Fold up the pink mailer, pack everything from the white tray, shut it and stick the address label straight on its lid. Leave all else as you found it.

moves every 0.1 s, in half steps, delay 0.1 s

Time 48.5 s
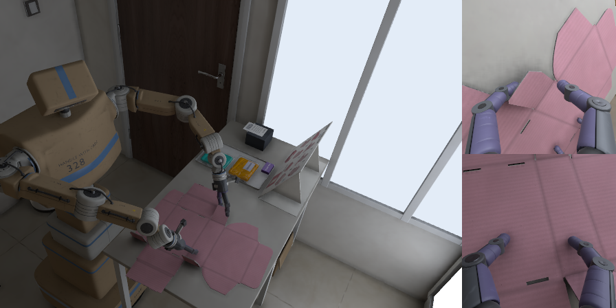C542 R486821467536581546580500439089t500447647i500553647e407750452 L524815509522587455528450418057t500536646i500462647e475736581

Rt500515500i500492501 L493460483
L489462477i500502499
L489466482i500503499
Ri500491501 L502478507
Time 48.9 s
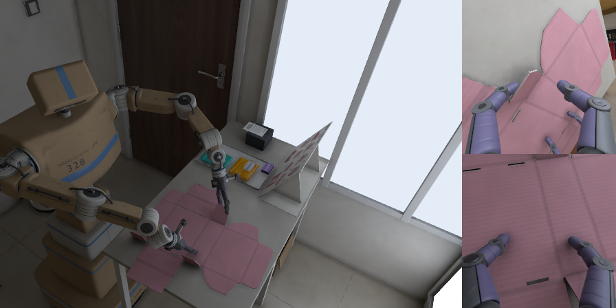C542 R486821467536581546580499439089t500447646i500553646e407750452 L522807505522586455528450418055t500536646i500464647e474732579

L515496537
L523520552
Rt500515500 L520534549
Ri500490501 L511526529i500500501
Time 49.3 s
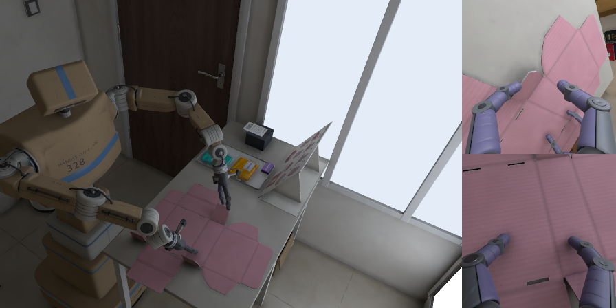C542 R486821467536581546580500439089t500447646i500553646e407750452 L526808512522587455528450418053t500536646i500466646e475734584

Li500499500
hold
hold
Ri500490501
Rt500515501
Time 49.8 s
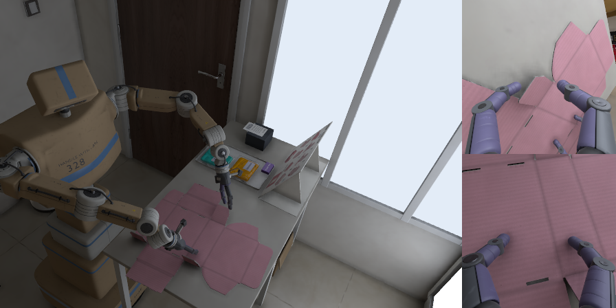C542 R486821467536581546579499439089t500447646i500553646e407750452 L527811515522587455528450418054t500536646i500465646e475734585

Rt500513501i500491502 L499514497
L496538494
L491540482
Rt500512501 L484522467
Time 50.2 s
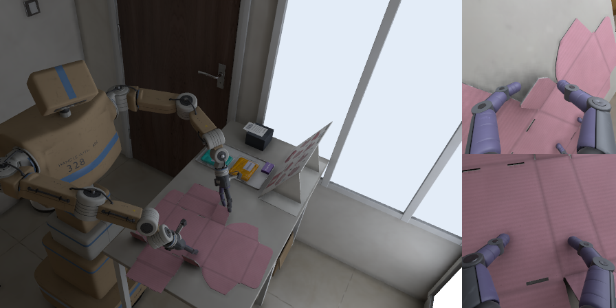C542 R486821467536581546579499439089t500447646i500552647e407750452 L526817513522587455529450418054t500536646i500465646e475738583

Ri500492501 L482502460
L484492465
Rt500512502i500493502 L486480472
L490466480
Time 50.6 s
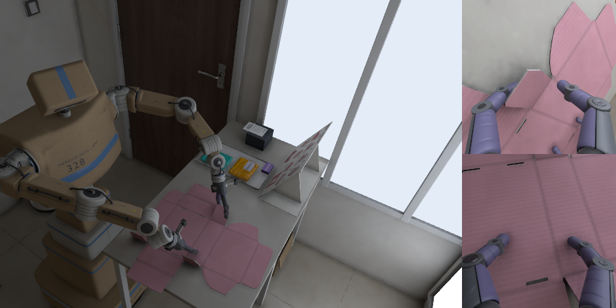C542 R487821467536581546579499439089t500446646i500552647e407750452 L523816506522587455529450418055t500536646i500464646e474738578

Ri500494502 L489458477
Rt500511501i500494501 L485456470
Rt500511501 L480462460i500501501
Ri500495501 L477468450
